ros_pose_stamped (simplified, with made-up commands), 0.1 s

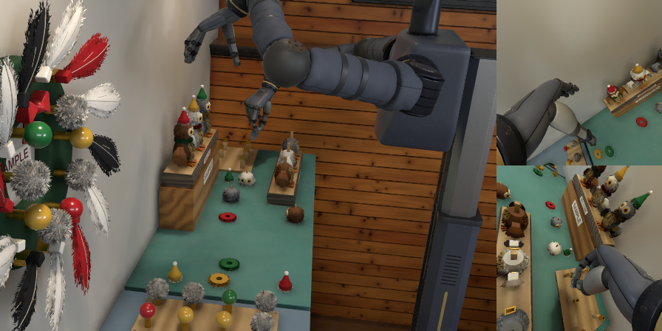R 514 -372 153, 1 -1 -100, 56 83 0, 4, tips 15 34 124, 15 61 125, 7 45 63, -10 42 56, -22 41 51. L 554 134 482, 0 0 -100, -100 0 0, 96, tips 15 12 123, 21 -106 124, 4 -106 125, -13 -107 122, -28 -104 102. Base. Camera 198 1539 775, 17 -91 -37, -98 -20 5
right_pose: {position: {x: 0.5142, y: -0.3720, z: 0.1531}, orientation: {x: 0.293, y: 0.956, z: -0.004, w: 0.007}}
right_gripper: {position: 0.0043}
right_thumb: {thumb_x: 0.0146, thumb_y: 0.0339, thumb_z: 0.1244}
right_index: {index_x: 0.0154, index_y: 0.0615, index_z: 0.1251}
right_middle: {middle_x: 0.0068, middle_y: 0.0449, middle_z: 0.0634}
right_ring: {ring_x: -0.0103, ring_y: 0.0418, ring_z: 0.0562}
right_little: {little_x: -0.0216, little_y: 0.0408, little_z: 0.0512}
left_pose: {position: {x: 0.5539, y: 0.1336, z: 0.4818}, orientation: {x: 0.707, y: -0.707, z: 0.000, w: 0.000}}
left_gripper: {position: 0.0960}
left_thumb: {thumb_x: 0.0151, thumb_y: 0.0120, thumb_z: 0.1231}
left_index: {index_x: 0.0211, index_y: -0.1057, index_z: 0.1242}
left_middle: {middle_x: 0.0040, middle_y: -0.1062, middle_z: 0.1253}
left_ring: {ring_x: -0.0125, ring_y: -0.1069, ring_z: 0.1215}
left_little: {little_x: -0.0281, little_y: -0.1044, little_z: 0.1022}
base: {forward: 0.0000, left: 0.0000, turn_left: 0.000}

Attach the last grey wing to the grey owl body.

right_pose: {position: {x: 0.4994, y: -0.3761, z: 0.1584}, orientation: {x: 0.149, y: 0.989, z: -0.003, w: 0.008}}
right_gripper: {position: 0.0000}
right_thumb: {thumb_x: 0.0160, thumb_y: 0.0483, thumb_z: 0.1195}
right_index: {index_x: 0.0171, index_y: 0.0487, index_z: 0.1212}
right_middle: {middle_x: 0.0067, middle_y: 0.0445, middle_z: 0.0634}
right_ring: {ring_x: -0.0105, ring_y: 0.0421, ring_z: 0.0557}
right_little: {little_x: -0.0211, little_y: 0.0406, little_z: 0.0517}
left_pose: {position: {x: 0.5539, y: 0.1338, z: 0.4817}, orientation: {x: 0.707, y: -0.707, z: 0.000, w: 0.000}}
base: {forward: 0.0001, left: 0.0000, turn_left: 0.000}
